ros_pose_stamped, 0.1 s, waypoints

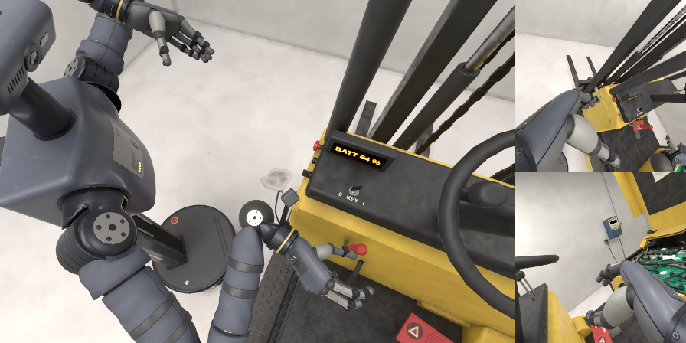R 512 -441 1254, 86 -35 -38, -25 -92 29, 55, tips 15 12 124, 24 82 125, 6 82 125, -10 40 67, -21 39 59. L 340 73 1425, 26 -83 -49, -80 -47 37, 96, tips 15 12 123, 21 -106 124, 4 -106 125, -13 -107 122, -28 -104 102. Camera 336 -422 1766, 12 45 -89, 94 -34 -4
right_pose: {position: {x: 0.5117, y: -0.4411, z: 1.2542}, orientation: {x: 0.829, y: -0.031, z: 0.525, w: 0.192}}
right_gripper: {position: 0.0553}
right_thumb: {thumb_x: 0.0150, thumb_y: 0.0117, thumb_z: 0.1244}
right_index: {index_x: 0.0236, index_y: 0.0820, index_z: 0.1254}
right_middle: {middle_x: 0.0060, middle_y: 0.0821, middle_z: 0.1251}
right_ring: {ring_x: -0.0097, ring_y: 0.0401, ring_z: 0.0666}
right_little: {little_x: -0.0214, little_y: 0.0393, little_z: 0.0595}
left_pose: {position: {x: 0.3402, y: 0.0729, z: 1.4245}, orientation: {x: 0.790, y: -0.346, z: 0.333, w: 0.382}}
left_gripper: {position: 0.0960}
left_thumb: {thumb_x: 0.0150, thumb_y: 0.0120, thumb_z: 0.1231}
left_index: {index_x: 0.0211, index_y: -0.1056, index_z: 0.1242}
left_middle: {middle_x: 0.0040, middle_y: -0.1062, middle_z: 0.1253}
left_ring: {ring_x: -0.0126, ring_y: -0.1069, ring_z: 0.1215}
left_little: {little_x: -0.0282, little_y: -0.1044, little_z: 0.1022}

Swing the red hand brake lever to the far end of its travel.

right_pose: {position: {x: 0.5222, y: -0.4160, z: 1.2028}, orientation: {x: 0.853, y: -0.095, z: 0.491, w: 0.148}}
right_gripper: {position: 0.0552}
right_thumb: {thumb_x: 0.0151, thumb_y: 0.0112, thumb_z: 0.1244}
right_index: {index_x: 0.0236, index_y: 0.0824, index_z: 0.1254}
right_middle: {middle_x: 0.0065, middle_y: 0.0822, middle_z: 0.1252}
right_ring: {ring_x: -0.0098, ring_y: 0.0399, ring_z: 0.0659}
right_little: {little_x: -0.0212, little_y: 0.0394, little_z: 0.0595}
left_pose: {position: {x: 0.3398, y: 0.0731, z: 1.4248}, orientation: {x: 0.789, y: -0.346, z: 0.333, w: 0.382}}
